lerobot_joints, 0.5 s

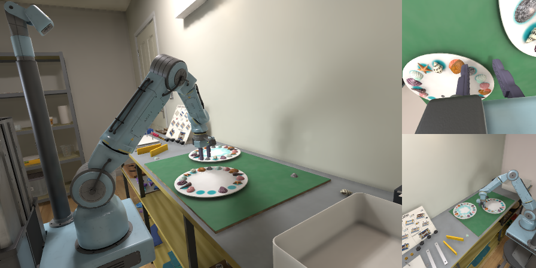R joints 9 37 42 105 -48 59 -74, 523 174 909, 0 0 -100, 95 30 0, 40. Torso joints 465. Camera 58 -699 1221, 46 86 -20, 87 -49 -9
{"j1.pos": 8.8, "j2.pos": 37.2, "j3.pos": 42.3, "j4.pos": 104.9, "j5.pos": -47.9, "j6.pos": 59.2, "j7.pos": -74.4, "grip.pos": 55, "t1.pos": 465.5}

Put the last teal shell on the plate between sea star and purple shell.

{"j1.pos": -11.1, "j2.pos": 38.3, "j3.pos": 38.6, "j4.pos": 98.9, "j5.pos": -45.9, "j6.pos": 62.5, "j7.pos": -49.0, "grip.pos": 55, "t1.pos": 465.4}
